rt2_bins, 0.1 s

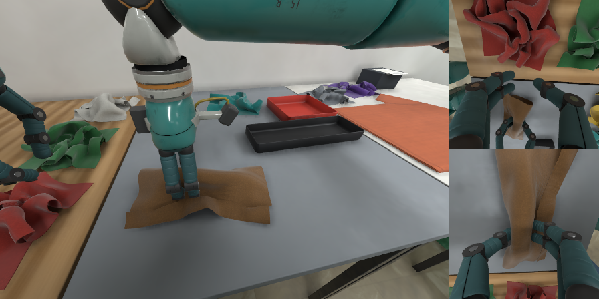R 388 7 38, -1 0 -100, -100 1 1, 26, tips 0 -24 144, 12 20 146, -12 19 145. L 405 206 105, -1 0 -100, 100 0 -1, 30, tips 0 24 145, 12 -23 147, -12 -23 147. Base. Head -12 38. Camera 193 -18 248, 77 -17 -61, -21 -98 0

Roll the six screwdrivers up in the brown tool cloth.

0 128 128 131 128 128 128 221 128 128 128 128 128 128 128 128 128 128 128 128 128 128 128 194 128 128 128 128 128 128 128 128 128 128 128 128 128 128
